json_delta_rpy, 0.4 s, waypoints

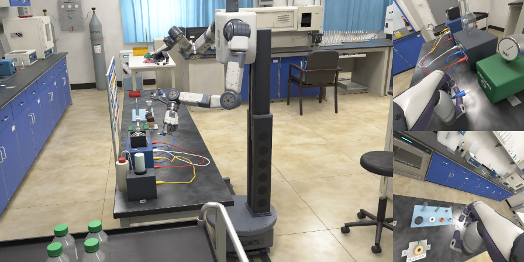R 436 -288 334, 0 0 -100, 84 -55 0, 12, tips 17 28 107, 18 66 108, 6 44 74, -10 40 66, -21 39 60. L 480 206 40, 35 0 -94, 1 -100 0, 2, tips 18 -34 106, 18 -57 108, 7 -45 63, -10 -43 56, -22 -42 51. Base. Camera 584 2206 725, -13 -94 -32, -99 15 -3

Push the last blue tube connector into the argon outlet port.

{"right": {"position": {"x": -0.1, "y": 0.2, "z": 0.1}, "thumb": {"thumb_x": 0.1, "thumb_y": -0.1, "thumb_z": 0.0}, "index": {"index_x": 0.0, "index_y": -0.1, "index_z": 0.0}, "middle": {"middle_x": 0.4, "middle_y": 0.2, "middle_z": 0.1}, "ring": {"ring_x": -0.1, "ring_y": 0.1, "ring_z": -0.5}, "little": {"little_x": 0.3, "little_y": 0.1, "little_z": -0.2}}, "left": {"position": {"x": 19.0, "y": 0.7, "z": 0.4}, "rotation": {"roll": -0.3, "pitch": 1.9, "yaw": 1.3}, "grip": 0.00, "thumb": {"thumb_x": 0.9, "thumb_y": -5.4, "thumb_z": -2.4}, "index": {"index_x": 1.1, "index_y": 6.4, "index_z": -3.6}, "middle": {"middle_x": 0.0, "middle_y": 0.8, "middle_z": 0.7}, "ring": {"ring_x": -0.2, "ring_y": -0.3, "ring_z": -0.2}, "little": {"little_x": 0.6, "little_y": 0.7, "little_z": 0.0}}}
